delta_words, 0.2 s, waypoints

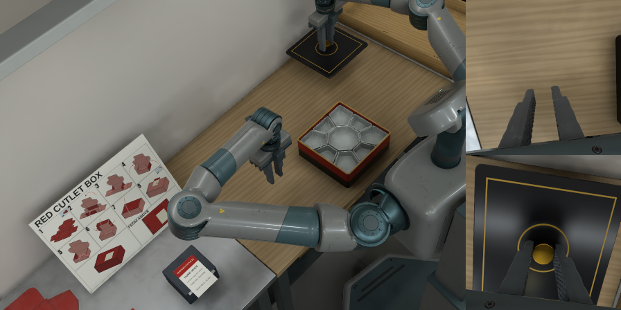R 125 1438 1516, 0 100 1, 72 -1 69, 31. L -87 1411 940, 0 100 0, 72 0 69, 26. Base. Camera 2419, -12 80 59, 99 15 0

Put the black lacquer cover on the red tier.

R right 2 up 34 near 55 tipaway 0 close 9 L right 0 B500500500
